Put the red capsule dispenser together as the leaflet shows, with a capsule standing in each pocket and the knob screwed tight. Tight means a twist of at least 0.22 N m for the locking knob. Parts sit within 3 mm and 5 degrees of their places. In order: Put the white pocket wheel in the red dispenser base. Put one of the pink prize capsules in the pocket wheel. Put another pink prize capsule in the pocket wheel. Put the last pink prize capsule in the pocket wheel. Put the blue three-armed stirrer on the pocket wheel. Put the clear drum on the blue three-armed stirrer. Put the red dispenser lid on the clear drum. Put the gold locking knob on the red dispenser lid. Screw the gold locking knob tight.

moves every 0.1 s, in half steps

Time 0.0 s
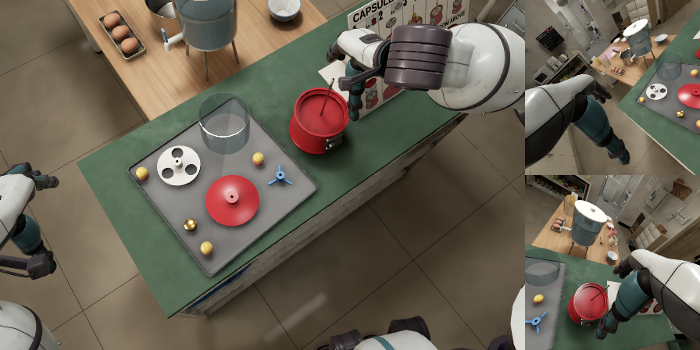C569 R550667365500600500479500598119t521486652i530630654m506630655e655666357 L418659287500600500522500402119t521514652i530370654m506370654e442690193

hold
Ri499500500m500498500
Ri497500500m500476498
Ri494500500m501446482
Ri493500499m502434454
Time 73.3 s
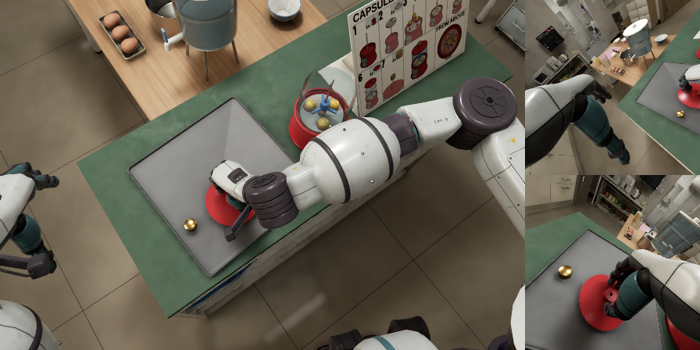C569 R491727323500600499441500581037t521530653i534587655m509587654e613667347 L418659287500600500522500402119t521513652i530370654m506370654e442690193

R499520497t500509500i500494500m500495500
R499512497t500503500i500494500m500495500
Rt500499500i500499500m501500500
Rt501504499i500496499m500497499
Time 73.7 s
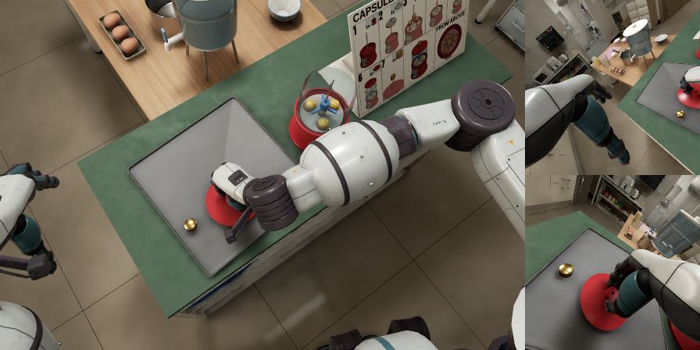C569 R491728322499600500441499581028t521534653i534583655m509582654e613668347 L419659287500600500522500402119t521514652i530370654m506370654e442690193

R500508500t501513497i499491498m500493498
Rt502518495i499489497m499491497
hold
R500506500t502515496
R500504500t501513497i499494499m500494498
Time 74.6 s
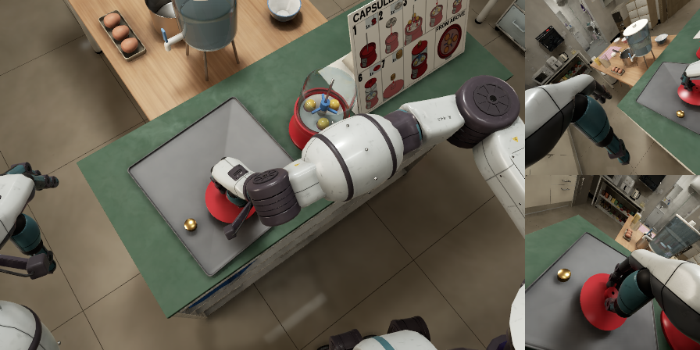C569 R492719323500600500441500580022t521537653i534579655m509580654e614666347 L418659287500600500522500402119t521514652i530370654m506370654e442690193

R522404524t500506499i500497499e526446508
R532404535t500505499e543436511
R540408545t500505499i500498499m500498499e549412509
R543408547t500504499e558416507
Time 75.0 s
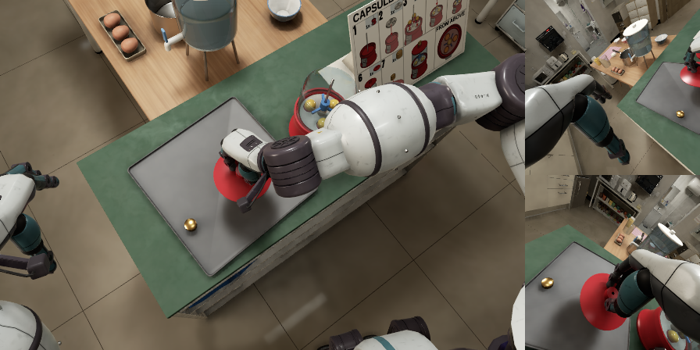C569 R499699331499600500441500580023t521536653i534579654m509580654e622651349 L418659287500600500522500402119t521513652i530370654m506370654e442690193

R547410548e559442508
R550416552t500505499i499498500e561460509
R552418556t500506499m500497499e564466508
R556426556e567472508
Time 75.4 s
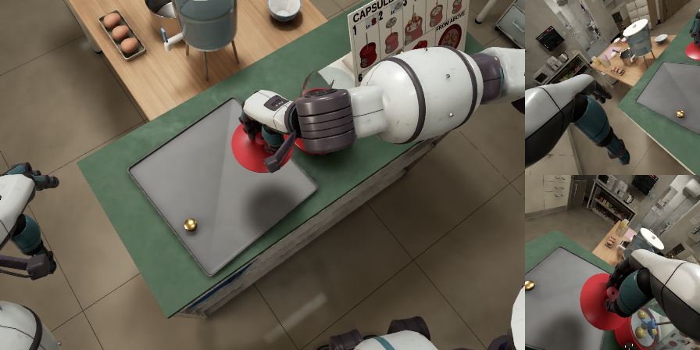C569 R510681342499600500441500580023t521536653i534580655m509580654e636640351 L418659287500600500522500402119t521513652i530370654m506370654e442690193

R561430560t500507498i500496499e568474506
R565434562t500505499e569476505
R568442564i500497499
R571450566500500500500t500504499e571508508
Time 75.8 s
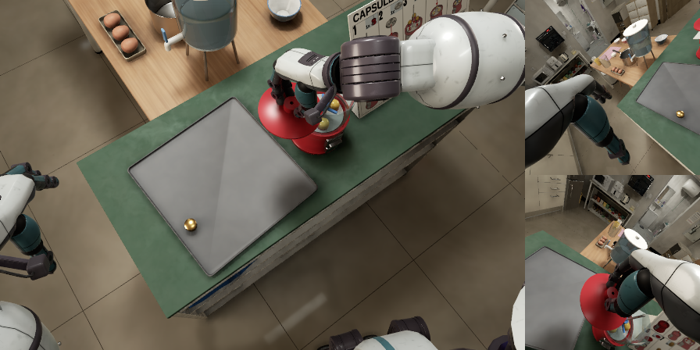C569 R525667356499600500441500580023t521536653i534579654m509580654e651636352 L418659287500600500522500402119t521514652i530370654m506370654e442690193

R576460569i499498500
R579470569m500498500
R576480562
R567492554t500504499
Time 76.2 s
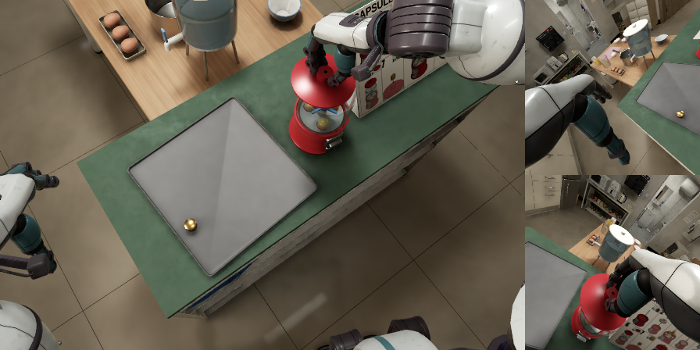C569 R542662370499600500441500580023t521536653i534579655m509580655e667639353 L418659287500600500522500402119t521514652i530370654m506370654e442690193

R549504539t500503499i500498499
R528512523t500502499i500499499m500498499
R511510509t500501500m500499499e517504499
Rt501504500m500498499e504492498
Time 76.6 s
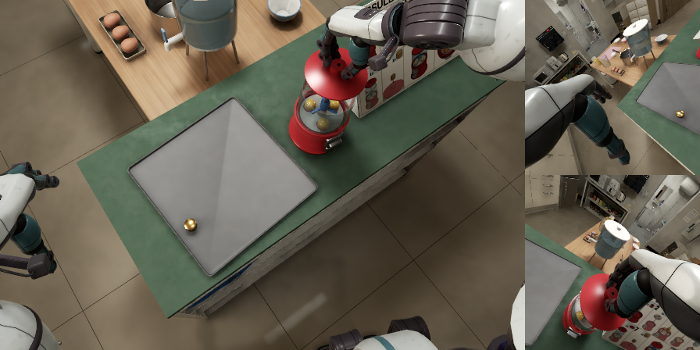C569 R547664374499600500441500580024t521535653i534579654m509580654e674642354 L418659287500600500522500402119t521514652i530370654m506370654e442690193

Rt501507499i499497500m500497499
Rt501509498m500496499
R500502500t500506499m500497499
R500510500501500498500t500504499
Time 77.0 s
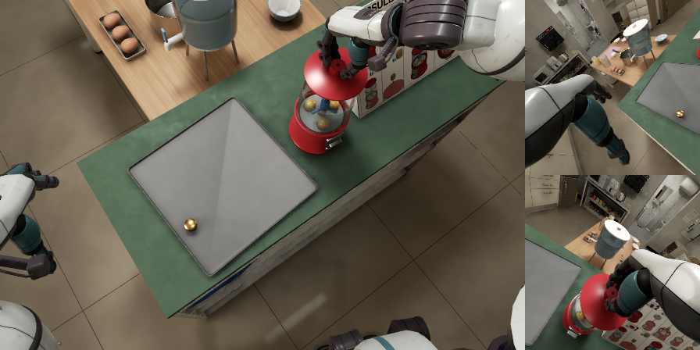C569 R547664374500600500441500580023t521536653i534579655m509580655e674641353 L418659287500600500522500402119t521514652i530370654m506370654e442690193

R497516501t500503499i500498499m500498499
R497516501503500499500t500502499i500499499
R498514499t500502500m500499500
R501512498
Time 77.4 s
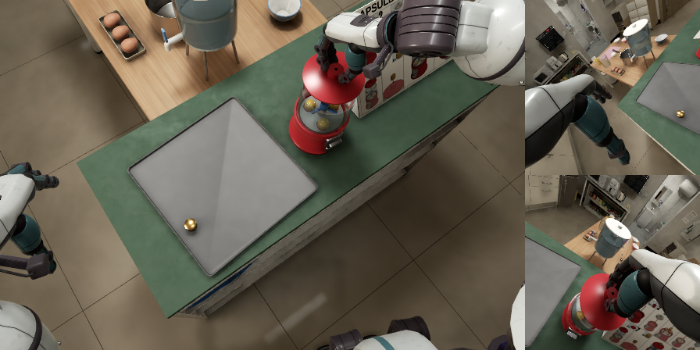C569 R547668374500600501441499580024t521535653i534579654m509580655e674643354 L418659287500600500522500402119t521514652i530370654m506370654e442690193

R503512499t500505499i499498500m500498499
R502514501
R500518500t500503499
R501524498i500499500m500499500
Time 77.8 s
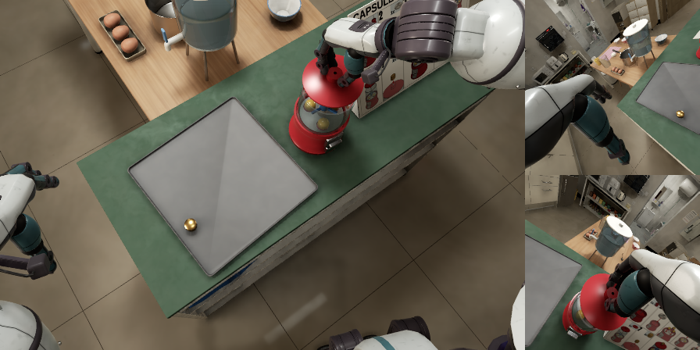C569 R547672374500600501441499580024t521535653i533579655m509580654e675645354 L418659287500600500522500402119t521514652i530370654m506370654e442690193

R501528498t500502500
R500528500
R500524500
R500518500t500501499
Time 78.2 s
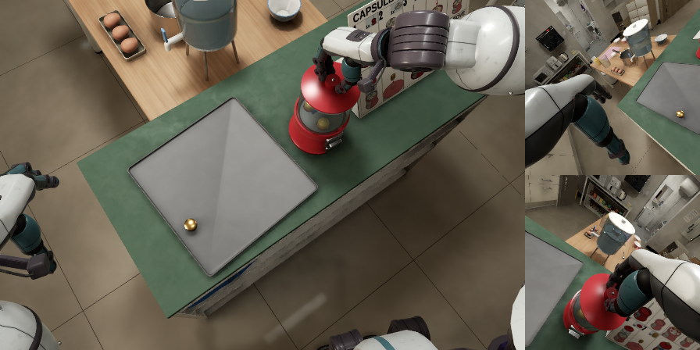C569 R547678374500600501441499580024t521535654i534580655m509580655e675648355 L418659287500600500522500402119t521514652i530370654m506370654e442690193

R498512499
R498508499e503498499
R500506500
Rt500505499i500498499m500498499
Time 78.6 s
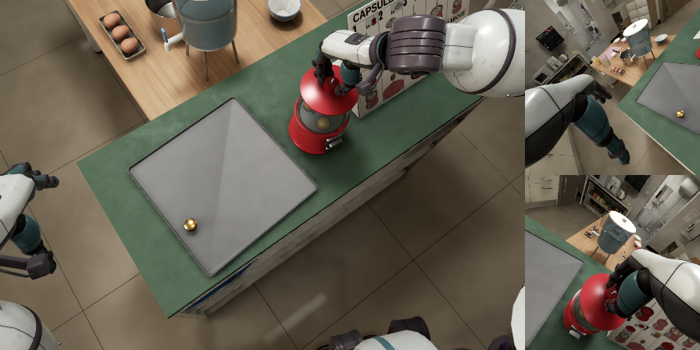C569 R547679374500600501441499580024t521535653i534580655m509580655e676649355 L418659287500600500522500402119t521514652i530370654m506370654e442690193

R501502498t500506499
Rt500507499i500497499m500497499
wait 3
Rt500503499i499498499m500498499
R500500500t500499500i499500500m500499500
R500498500i500501500m500501500
hold
R500498500t500499500i500501500m500502500
R500494500i500502500
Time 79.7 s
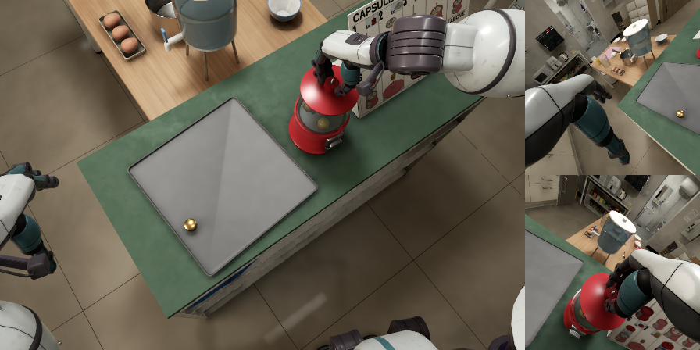C569 R547679374500600501441499580027t521535653i534581655m509582655e676649355 L418659287500600500522500402119t521514652i530370654m506370654e442690193

R500480500t500495500i500506500m500506500
R495470497t500492500i500508500m500508500
R472478481t500489500i500510500m500510500
R445498464e448488502
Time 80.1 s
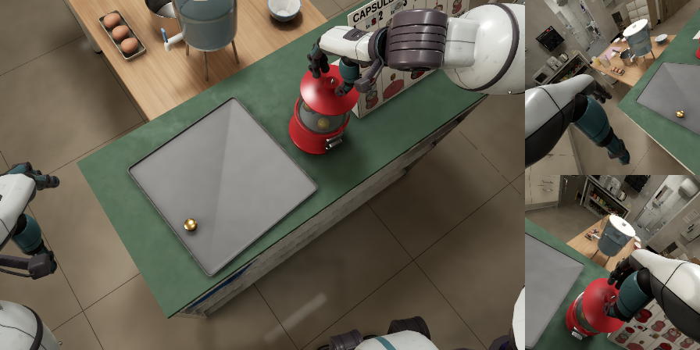C569 R543674371500600501441499580045t521525653i534591655m509591655e673646355 L419658287500600500522500402119t521514652i530370654m506370654e442690193

R426518449500494500500e434492502
R418532443500488500500
R417538441500484500500
R421544441500482500500
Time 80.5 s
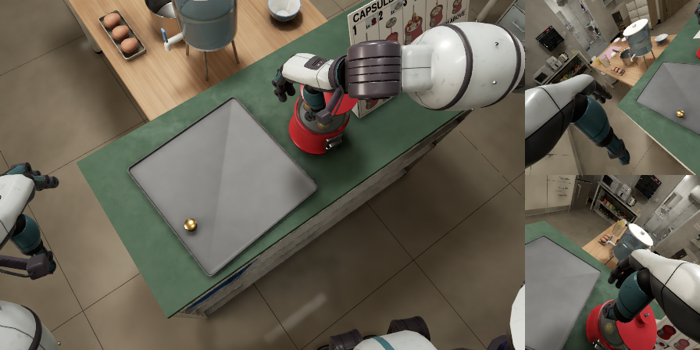C569 R525681359501600501433500575050t521523653i534593655m509593655e657647355 L418659287500600500522500402119t521514652i530370654m506370654e442690193

R421544441500480500500e432520498
R423544439499478502500e436518496
R424546438499478502500e437522494
R424548438499478502500
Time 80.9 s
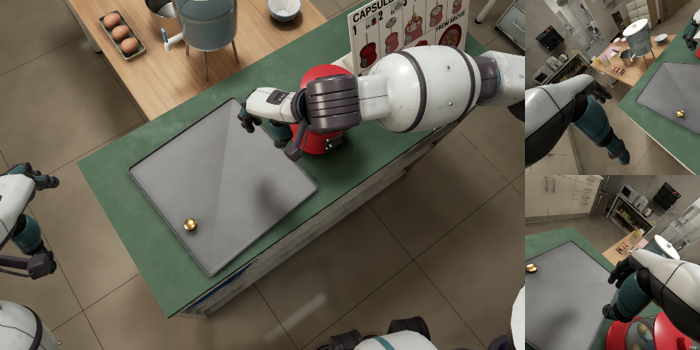C569 R508691346501600501422500563050t521523653i534593655m509593655e642652354 L418659287500600500522500402119t521514652i530370654m506370654e442690193

R425548439499478502500
R428550438499478502500
R429552437501478503500e439532487
R429550434501478503500e438500481
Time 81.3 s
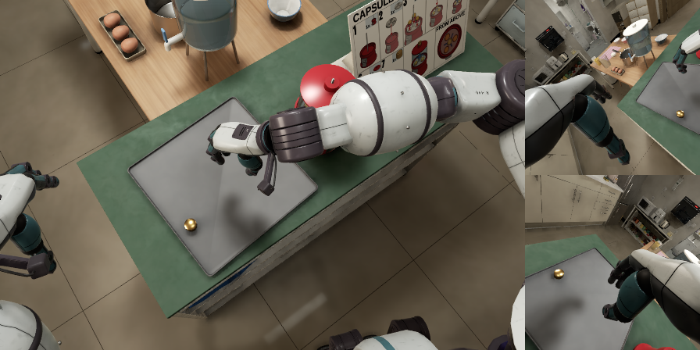C569 R492702332500600500413500549050t521523653i534593655m509593655e627659352 L418659287500600500522500402119t521514652i530370654m506370654e442690193

R431552433499478502500e436486477
R433552434499480502500e434506476
R433554434499482502500e433530475
R435554436499484502500e432536472
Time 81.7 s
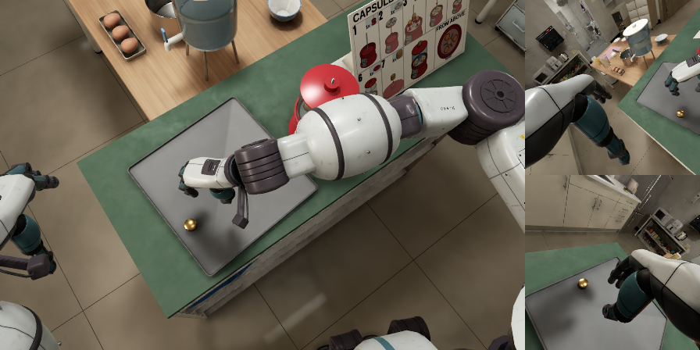C569 R477714318501600500407501535050t521523653i534593655m509593655e613660346 L418659287500600500522500402119t521514652i530370654m506370654e442690193

R440554439501488503500e439532472
R446548443501492503500e447544472
R461542458e459546478
R476534475
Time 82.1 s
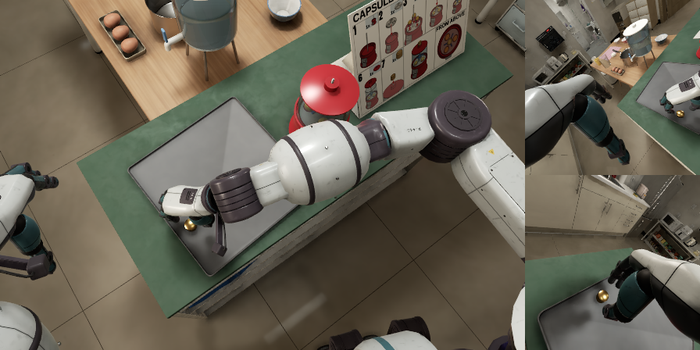C569 R467724307501600500405501531050t521523653i534593655m509593655e600668340 L418659287500600500522500402119t521514652i530370654m506370654e442690193

R489518491
R498504496
hold
R500500500
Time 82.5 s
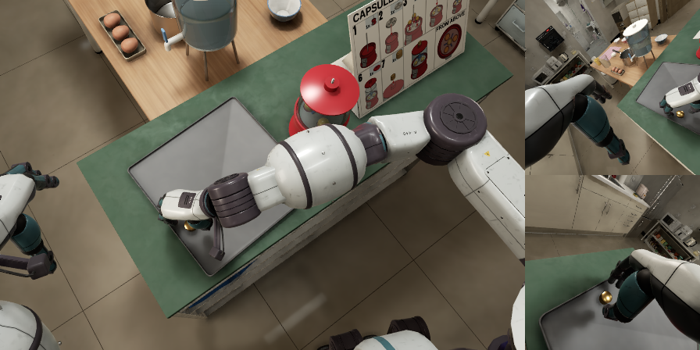C569 R466726306500600500405500531050t521523653i534593655m509593655e599670339 L418659287500600500522500402119t521514652i530370654m506370654e442690193

R499502502t501503500i500498500m500498500
R498512499500498500500t501506500i500494500m500494500
R498524499t500509500i500491500m500491500
R498528499t500511500i500490500m500490500
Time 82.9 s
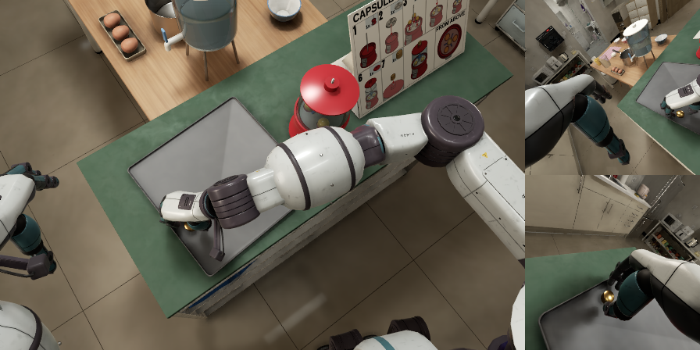C569 R466729306500600500405500530036t521530653i534586655m509586655e599672339 L418659287500600500522500402119t521514652i530370654m506370654e442690193

R500524500t500510500i500494500m500494500
R500516500t500503500i500494500m500494500
R500510500t500498500i500499500m500499500
Rt500505498i499496499m500496498
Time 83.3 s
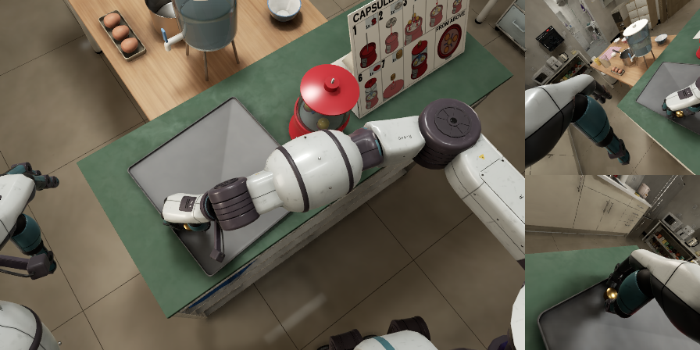C569 R465732306500600500405500530026t521534653i534580655m509580655e599674339 L418659287500600500522500402119t521514652i530370654m506370654e442690193

Rt501516495i498492497m500492496
Rt502524492i498488496m499489495
Rm499489496
Rt503523493i498488496m499488496
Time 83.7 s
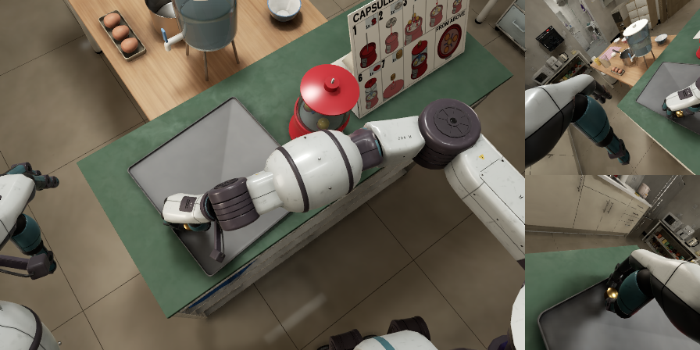C569 R465732306500600500405500530020t521538652i534579654m508578653e599674339 L418659287500600500522500402119t521514652i530370654m506370654e442690193

hold
R502498501m500489496
R502484501t502521494i499489497m500490496
R505466503t502519494m500491496e507478504
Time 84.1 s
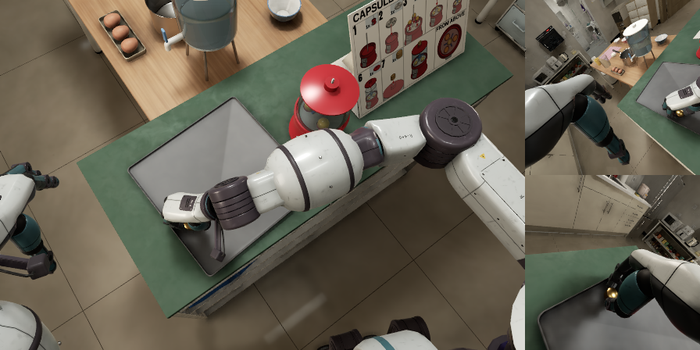C569 R466730306500600500405500530020t522538652i534578654m508578654e599674339 L418659287500600500522500402119t521514652i530370654m506370654e442690193

R519450515t501518494i499490497e518468512
R535440528t501517495i498491497m500492497e536466521
R551440543t501516495e552468530
R561440552i499492498e565470533
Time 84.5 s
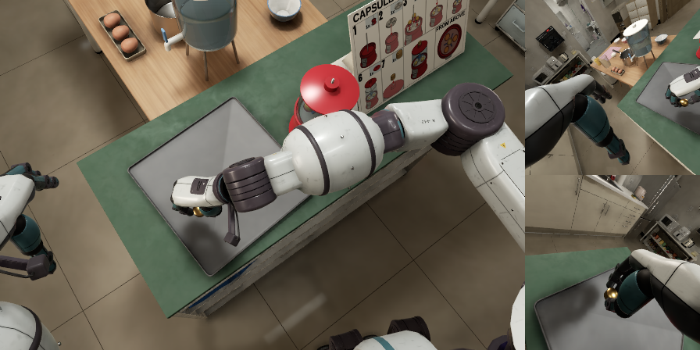C569 R474718313499600500405499530020t521538652i533578654m508578654e606667344 L418659287500600500522500402119t521514652i530370654m506370654e442690193

R568442557t501515496i499492498m500493498e572474533
R570444558498502499500e574462529
R570448558e576454526
R570448558e578456523
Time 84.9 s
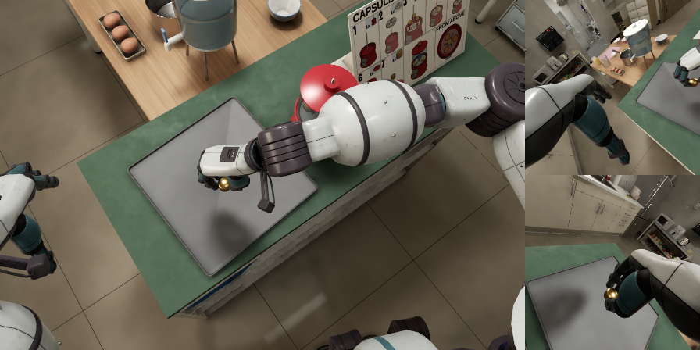C569 R489706325499600500405499531021t521538652i534578654m508578654e623659350 L418659287500600500522500402119t521514652i530370654m506370654e442690193

R571450559501502498500t501514496m500493497
R570452561t501513496i499493498
R570450561498502499500m500494497
R569452562e572482511
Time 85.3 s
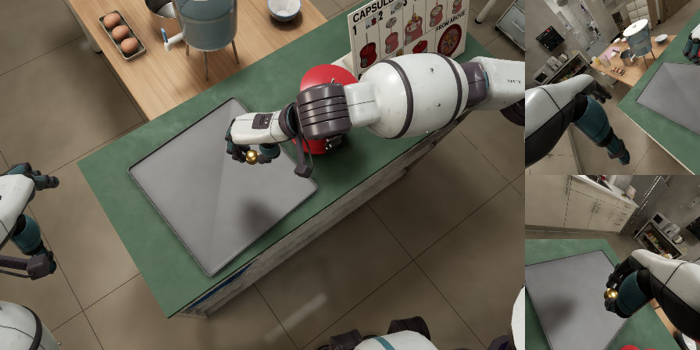C569 R505695338499600500405499532021t521537652i534578654m508578654e640654354 L418659287500600500522500402119t521514652i530370654m506370654e442690193

R569452562498502499500e569476507
R570452561t501515496i498492498m500493498
R570450561501502498500
R569452562t501517495i498490497m500491497
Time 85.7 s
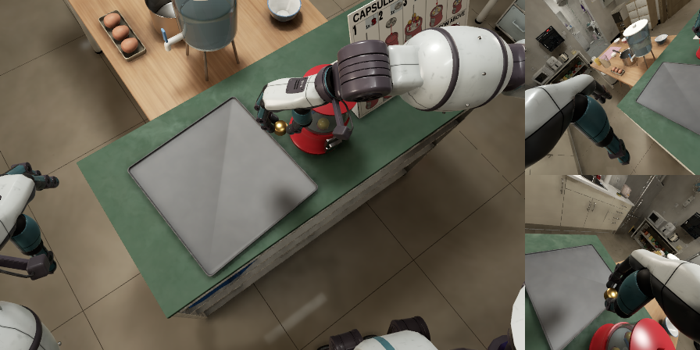C569 R521684351499600501406499533021t521537652i533579654m509579654e656650356 L418659287500600500522500402119t521514652i530370654m506370654e442690193

R568452561498502499500
R568452561t501516496e563484496
R568452561i499491498m500492497
R568452561
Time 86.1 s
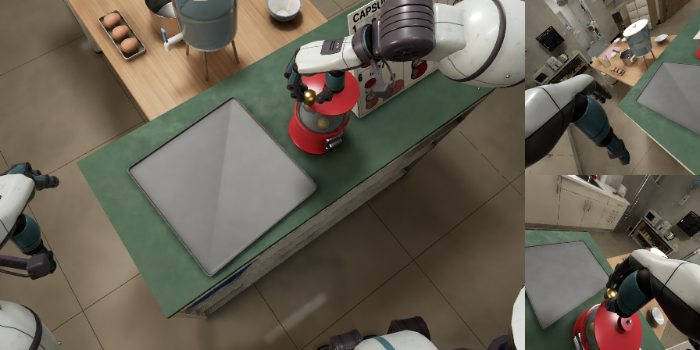C569 R535674365499600500406499534021t521537653i534578654m509578654e670648355 L418659287500600500522500402119t521514652i530370654m506370654e442690193

R564460556t501515496i499492498
R554466550t501514496i499493497m500493497
R538482537t501513497i499494498m500494498e529494495
R523498523t501512497
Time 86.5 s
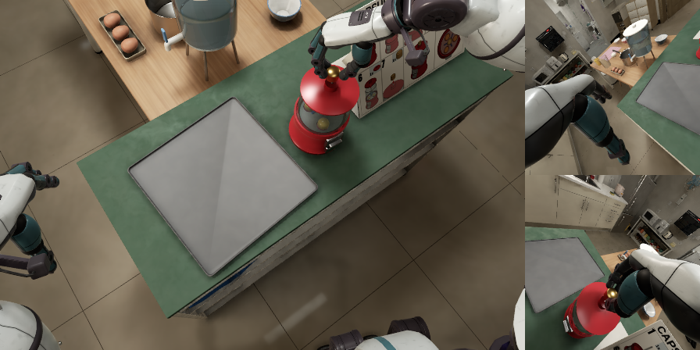C569 R546668374499600499406500534021t521537653i534578654m509578654e678648354 L418658287500600500522500402119t521514652i530370654m506370654e442690193

R511502509
hold
hold
hold
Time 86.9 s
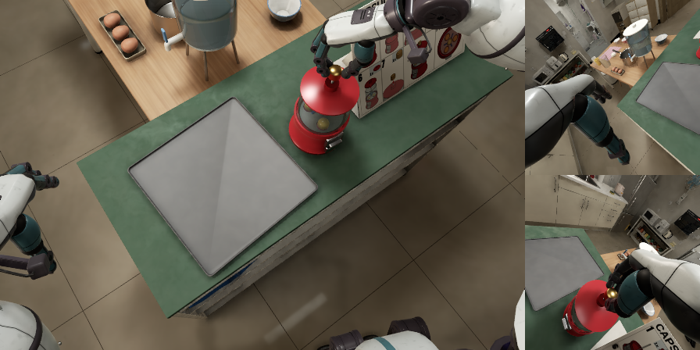C569 R547668375500600500406500534021t521537653i534578654m509578654e680648354 L418659287500600500522500402119t521514652i530370654m506370654e443690193

R501506498
R499510497
R499512497
R500510500
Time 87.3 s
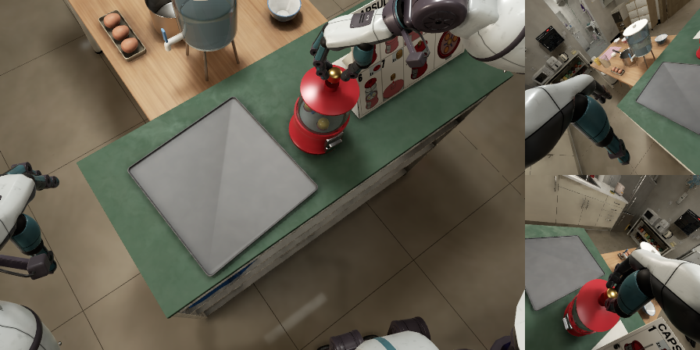C569 R547670374500600500406500534021t521537653i534578654m509578654e680648354 L418659287500600500522500402119t521513652i530370654m506370654e443690193

R500508500
R500506500
R500506500
R500508500
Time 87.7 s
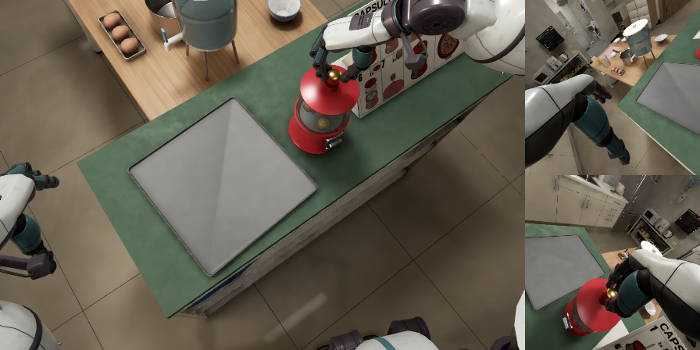C569 R547672374500600500406500534021t521537653i534578654m509578654e680649354 L418659287500600500522500402119t521514652i530370654m506370654e443690193

R500510500
R500510500
R500506500
R500502500
hold
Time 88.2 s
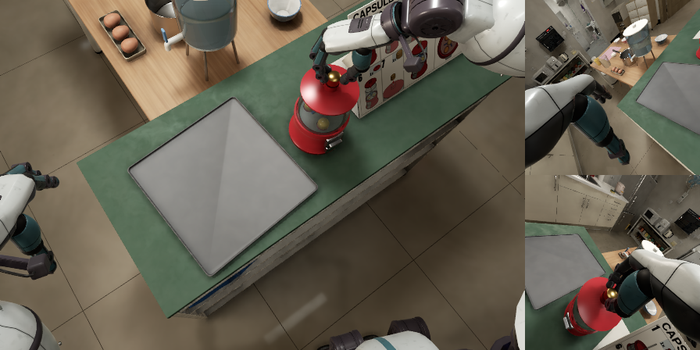C569 R547673374500600500406500534021t521537653i534578654m509578654e680651354 L418659287500600500522500402119t521514652i530370654m506370654e443690193

Rt502511497i499495499m499495498
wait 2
R498502499500512500500
R498502499500526500500
R498502499501542498500
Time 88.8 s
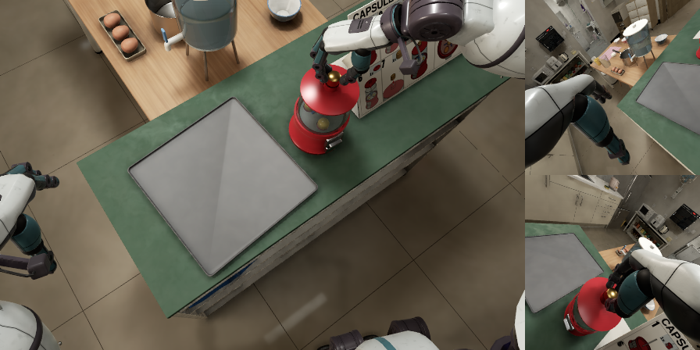C569 R547673374500600500409500543021t521537653i534578655m508578654e680649354 L418659287500600500522500402119t521514652i530370654m506370654e443690193

R498504499501558498500
R498504499501574498500e478468497
R498502499500588500500t503512497i499494498m500494498
R496504499501596498500
